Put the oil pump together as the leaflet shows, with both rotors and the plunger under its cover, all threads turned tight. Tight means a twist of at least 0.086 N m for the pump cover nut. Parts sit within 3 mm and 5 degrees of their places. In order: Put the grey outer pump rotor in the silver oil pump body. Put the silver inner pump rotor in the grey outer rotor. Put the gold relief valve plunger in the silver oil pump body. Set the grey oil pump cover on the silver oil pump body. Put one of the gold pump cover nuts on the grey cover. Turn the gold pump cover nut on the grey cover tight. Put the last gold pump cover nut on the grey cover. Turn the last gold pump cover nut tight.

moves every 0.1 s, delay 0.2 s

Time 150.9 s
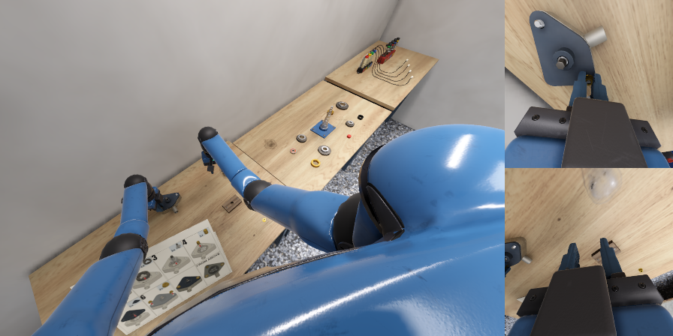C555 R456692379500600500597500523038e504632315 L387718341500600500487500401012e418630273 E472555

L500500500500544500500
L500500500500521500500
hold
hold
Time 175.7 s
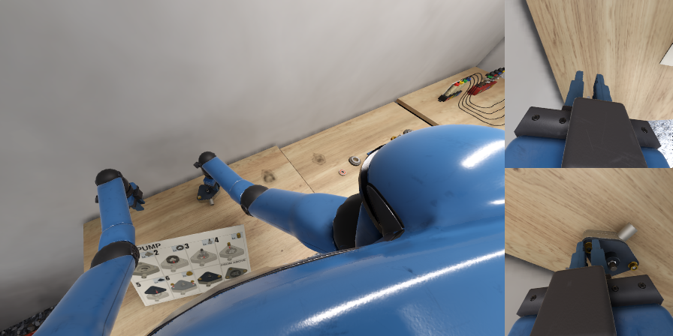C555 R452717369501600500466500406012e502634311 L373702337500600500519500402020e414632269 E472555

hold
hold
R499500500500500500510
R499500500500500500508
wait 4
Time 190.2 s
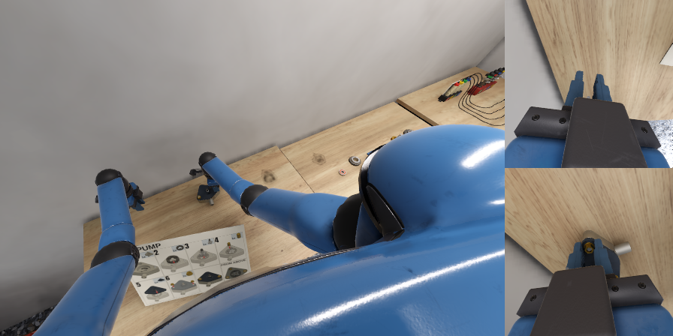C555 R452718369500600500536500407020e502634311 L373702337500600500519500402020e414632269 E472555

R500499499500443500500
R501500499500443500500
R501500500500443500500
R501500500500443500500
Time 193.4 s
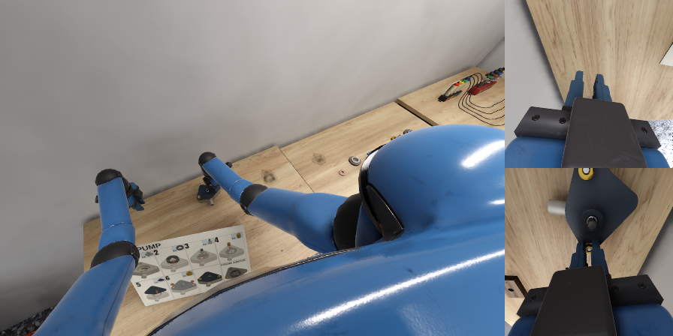C555 R452718369501600500453500588012e501633312 L373702337500600500519500402020e414632269 E472555

R500500500500558500500
R500500500500558501500
R500500500501557501500
R500500500500557500500
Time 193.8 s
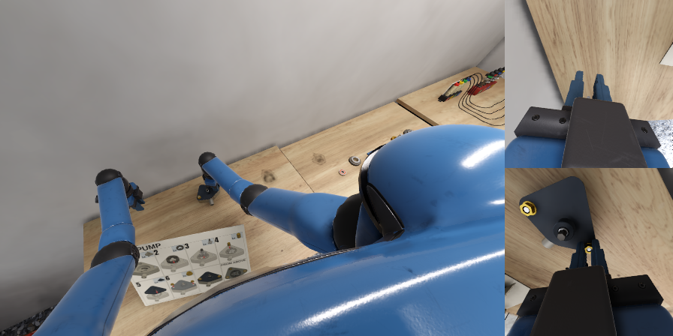C555 R452718369500600500538500593012e502633312 L373702337500600500519500402020e414632269 E472555

R500500500500557500500
R500500500500557500500
R500500500500557500500
R500500500501557500500
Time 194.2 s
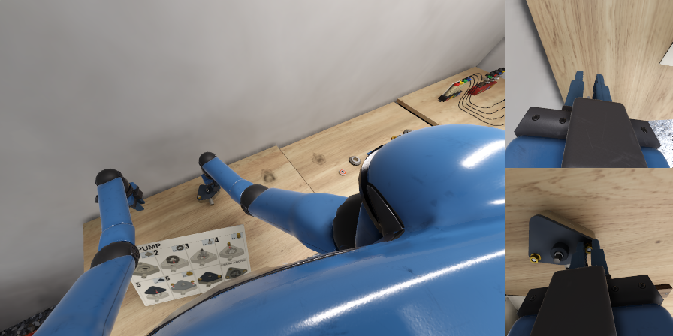C555 R452718369500600500595500531012e502633312 L373702337500600500519500402020e414632269 E472555

R500500500501558500500
R500500500500558500500
R500500500500557500500
R500500500500557500500
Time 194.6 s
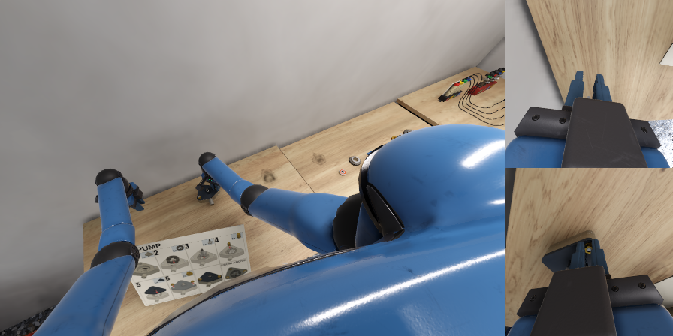C555 R452718369500600500584500446012e502633311 L373702337500600500519500402020e414632269 E472555

R500500500500557500500
R500500500501553500500
R501500500501539500500
R501500500500525500500
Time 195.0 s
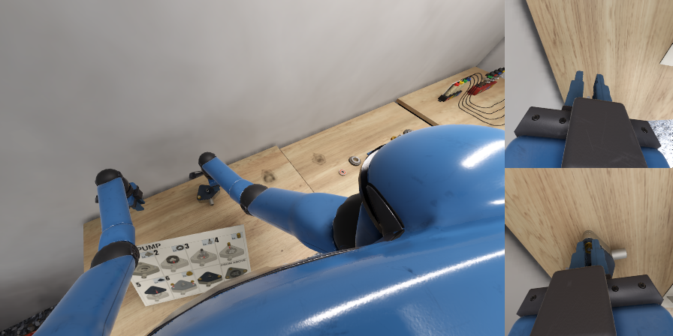C555 R452718369500600500516500401012e501633312 L373702337500600500519500402020e414632269 E472555

R501500500500520500500
R500500500500519500500
R500500500500518500500
R500500500500516500500
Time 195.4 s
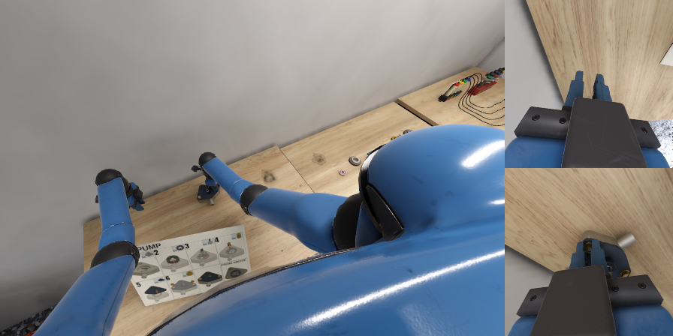C555 R452718369500600500482500402012e502633312 L373702337500600500519500402020e414632269 E472555

R500500500500510500500
hold
hold
R500500500500501500510
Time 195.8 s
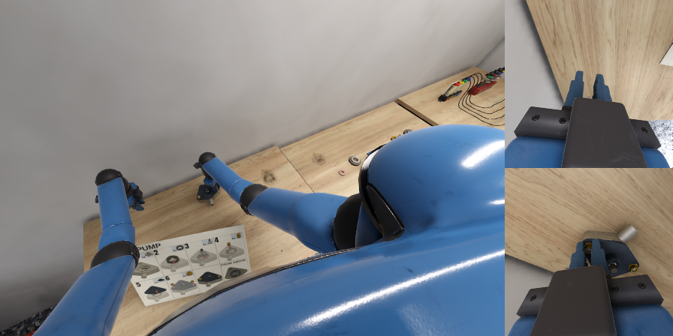C555 R452718369501600500467500406013e501633312 L373702337500600500519500402020e414632269 E472555

R500500500500501500507
hold
hold
R500498500
R501494499
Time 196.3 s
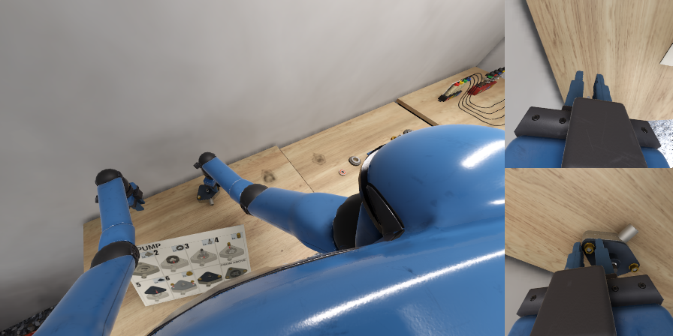C555 R452718369501600500467500406020e501633312 L373702337500600500519500402020e414632269 E472555

R502490499500497500508
R507485499500487500500
R514483499500476500516
R520483498500466500500
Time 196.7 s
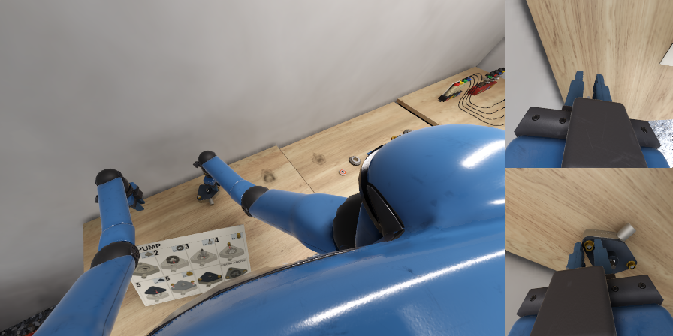C555 R454714369500600500475500403020e504636310 L373702337500600500519500402020e414632269 E472555

R524484498500461500509
R527484498500459500500
R529484497500458500500
R528486497500458499500
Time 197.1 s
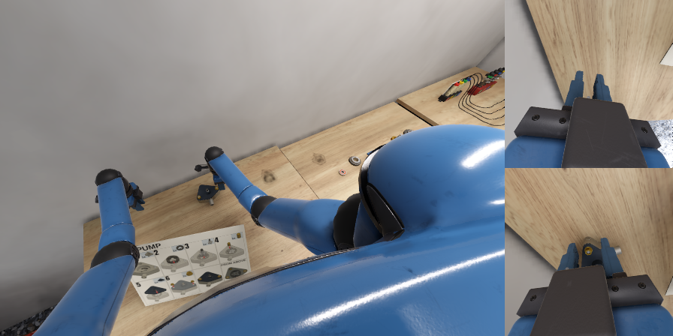C555 R464707368500600500531500405040e512642304 L373702337500600500519500402020e414632269 E472555

R525488498500459499500
R522491499499463499500
R517495499499469500500
R509498499500482500500
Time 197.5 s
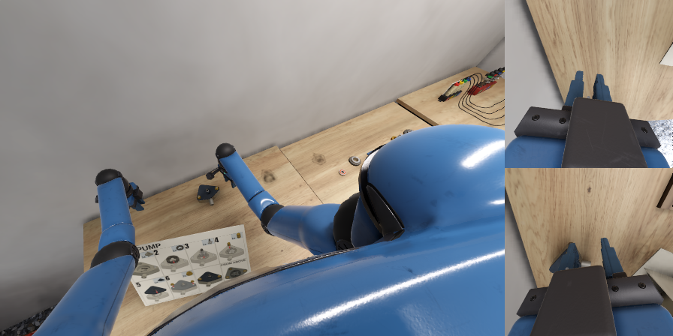C555 R476701367500600500583500444040e518646300 L373702337500600500519500402020e414632269 E472555

hold
hold
hold
hold
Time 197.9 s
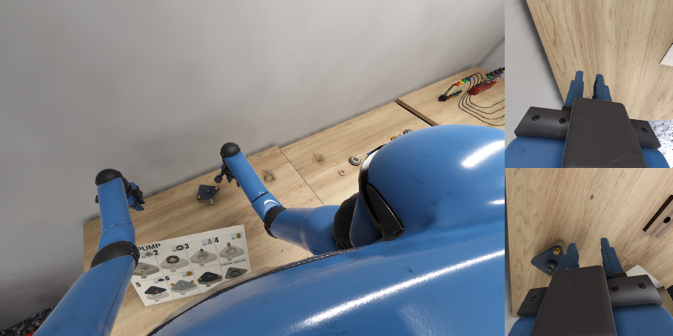C555 R477701367500600500588500453040e520647299 L373702337500600500519500402020e414632269 E472555

R500499500
hold
hold
hold
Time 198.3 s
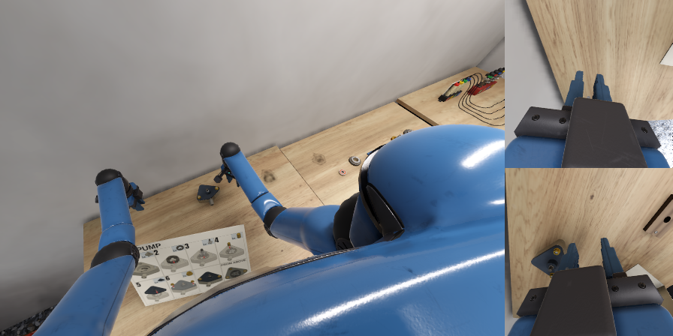C555 R477701367500600500588500453040e520647299 L373702337500600500519500402020e414632269 E472555

hold
hold
hold
hold
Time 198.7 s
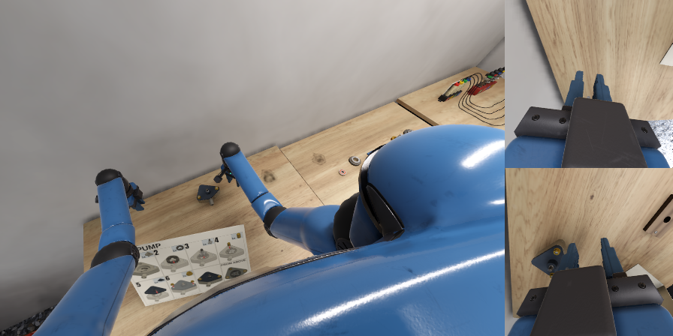C555 R477701367500600500588500453040e520647299 L373702337500600500519500402020e414632269 E472555

done
